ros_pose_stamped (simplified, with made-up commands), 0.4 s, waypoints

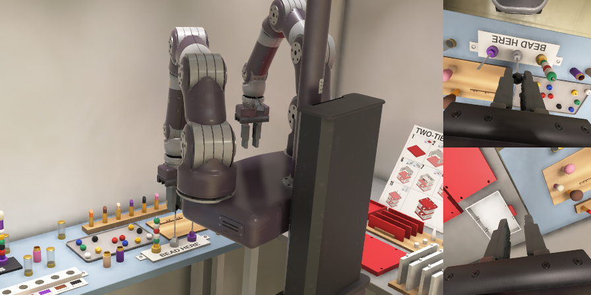R 386 -338 240, -1 0 -100, 41 91 0, 26. L 363 -6 133, -1 0 -100, 14 99 0, 17. Base. Camera -883 1168 902, 64 -69 -33, -72 -69 5
right_pose: {position: {x: 0.3861, y: -0.3376, z: 0.2404}, orientation: {x: -0.210, y: -0.978, z: -0.001, w: 0.003}}
right_gripper: {position: 0.0257}
left_pose: {position: {x: 0.3632, y: -0.0059, z: 0.1330}, orientation: {x: -0.070, y: -0.998, z: 0.001, w: 0.003}}
left_gripper: {position: 0.0168}
base: {forward: 0.0000, left: 0.0000, turn_left: 0.000}

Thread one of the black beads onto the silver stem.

right_pose: {position: {x: 0.3859, y: -0.3375, z: 0.2405}, orientation: {x: -0.210, y: -0.978, z: -0.001, w: 0.003}}
left_pose: {position: {x: 0.3629, y: -0.0058, z: 0.0891}, orientation: {x: -0.070, y: -0.998, z: 0.001, w: 0.003}}
left_gripper: {position: 0.0109}
